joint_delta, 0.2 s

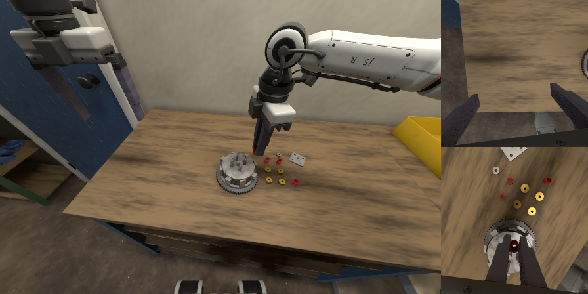R joints 104 31 -93 98 -78 93 -33, 454 -113 137, 0 0 -100, -99 -17 0, 16. L joints 139 42 -125 90 -56 93 -143, 463 270 252, 0 0 -100, 0 -100 0, 128. Torso joints 305. Base. Head 0 46. Camera 151 0 456, 70 0 -72, 0 -100 0

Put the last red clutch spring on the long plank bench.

R508589488530500505440484 B500500500 E500499
